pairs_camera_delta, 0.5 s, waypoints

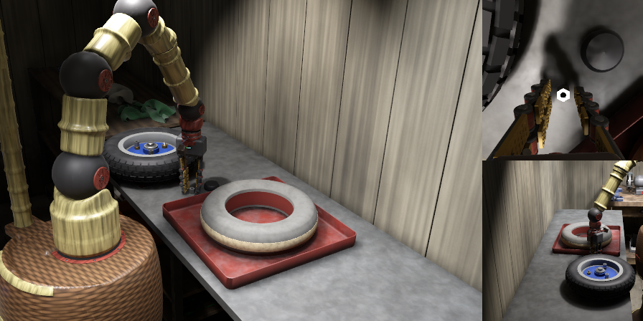R -167 85 1761, -3 91 42, 97 13 -21, 32. Base. Camera 849, 3 -91 -42

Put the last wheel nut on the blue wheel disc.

position x=+1 y=+3 z=+1 rotation rx=+0.2 ry=+0.2 rz=-0.4 grip=-32
